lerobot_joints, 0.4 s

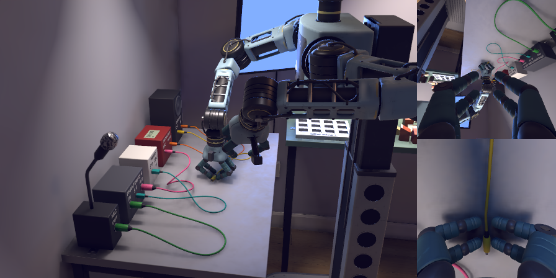R joints 71 22 -115 97 67 -62 -80, 370 -57 -8, 0 0 -100, -96 28 0, 12, tips 19 -14 108, 19 14 108, -19 14 108, -19 -15 108. L joints 83 128 -86 136 132 -72 -166, 270 315 294, 17 -65 -74, 97 25 0, 25, tips 19 21 131, 19 -20 131, -19 -20 131, -19 21 131. Torso joints 752. Base. Camera 240 1222 717, 11 -91 -41, -99 -11 -2
{"right_j1.pos": 71.5, "right_j2.pos": 22.4, "right_j3.pos": -114.8, "right_j4.pos": 96.6, "right_j5.pos": 66.6, "right_j6.pos": -61.8, "right_j7.pos": -80.0, "right_grip.pos": 11, "right_thumb_x.pos": 18.6, "right_thumb_y.pos": -14.0, "right_thumb_z.pos": 108.3, "right_index_x.pos": 18.6, "right_index_y.pos": 14.5, "right_index_z.pos": 108.3, "right_middle_x.pos": -18.6, "right_middle_y.pos": 14.4, "right_middle_z.pos": 108.3, "right_ring_x.pos": -18.6, "right_ring_y.pos": -14.8, "right_ring_z.pos": 108.3, "left_j1.pos": 83.3, "left_j2.pos": 127.6, "left_j3.pos": -86.3, "left_j4.pos": 135.6, "left_j5.pos": 132.2, "left_j6.pos": -71.6, "left_j7.pos": -165.6, "left_grip.pos": 22, "left_thumb_x.pos": 18.8, "left_thumb_y.pos": 20.9, "left_thumb_z.pos": 131.0, "left_index_x.pos": 18.6, "left_index_y.pos": -20.4, "left_index_z.pos": 131.2, "left_middle_x.pos": -18.6, "left_middle_y.pos": -20.4, "left_middle_z.pos": 130.7, "left_ring_x.pos": -18.6, "left_ring_y.pos": 20.8, "left_ring_z.pos": 131.0, "t1.pos": 751.8, "forward.pos": 0.0, "left.pos": 0.0, "turn_left.pos": 0.0}

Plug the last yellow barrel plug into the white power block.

{"right_j1.pos": 71.1, "right_j2.pos": 22.3, "right_j3.pos": -115.0, "right_j4.pos": 96.0, "right_j5.pos": 66.6, "right_j6.pos": -61.4, "right_j7.pos": -80.1, "right_grip.pos": 0, "right_thumb_x.pos": 18.6, "right_thumb_y.pos": -7.3, "right_thumb_z.pos": 109.4, "right_index_x.pos": 18.6, "right_index_y.pos": 7.9, "right_index_z.pos": 109.3, "right_middle_x.pos": -18.6, "right_middle_y.pos": 13.6, "right_middle_z.pos": 109.3, "right_ring_x.pos": -18.6, "right_ring_y.pos": -14.0, "right_ring_z.pos": 109.3, "left_j1.pos": 83.3, "left_j2.pos": 127.4, "left_j3.pos": -86.2, "left_j4.pos": 135.5, "left_j5.pos": 132.2, "left_j6.pos": -71.6, "left_j7.pos": -165.4, "left_grip.pos": 23, "left_thumb_x.pos": 18.8, "left_thumb_y.pos": 20.9, "left_thumb_z.pos": 131.0, "left_index_x.pos": 18.6, "left_index_y.pos": -20.4, "left_index_z.pos": 131.1, "left_middle_x.pos": -18.6, "left_middle_y.pos": -20.4, "left_middle_z.pos": 130.7, "left_ring_x.pos": -18.6, "left_ring_y.pos": 21.7, "left_ring_z.pos": 130.9, "t1.pos": 751.4, "forward.pos": 0.0, "left.pos": 0.0, "turn_left.pos": 0.0}
